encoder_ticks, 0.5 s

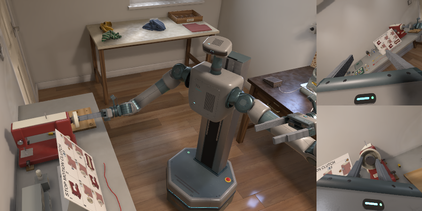R joints 35 34 -26 118 -22 -73 85, 757 -379 207, 92 -39 1, -32 -77 -56, 49. L joints 36 80 28 103 -67 78 -32, 488 509 513, 81 -55 -22, -59 -70 -40, 128. Torso joints 584. Base. Camera 1283 721 1149, -58 -56 -59, -71 71 3
2448,2430,1754,3388,1794,1215,3017,49,2460,2953,2361,3217,1288,2932,1689,128,584,0,0,2048

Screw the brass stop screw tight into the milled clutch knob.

2598,2591,1482,3397,1835,1133,2443,49,2460,2953,2361,3217,1288,2932,1688,128,584,0,0,2048
